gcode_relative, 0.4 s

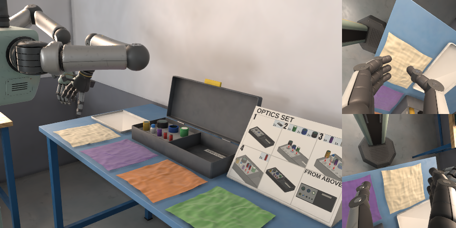R 319 -26 199, -23 36 -90, 18 93 32, 126, tips 0 -75 145, 23 74 147, 0 74 147, -23 74 147. L 385 138 172, 0 -1 -100, 94 34 -1, 34, tips 0 26 145, 23 -25 146, 0 -25 147, -23 -25 147. Base. Camera -426 -1441 647, 66 69 -30, 73 -69 2

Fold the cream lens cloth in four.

T1 G91 G1 X-1.2 Y-18.0 Z-21.9 A-10.2 B-5.6 C3.1 S126.1
T2 G91 G1 X0.0 Y0.0 Z0.0 A0.0 B0.0 C0.0 S33.8
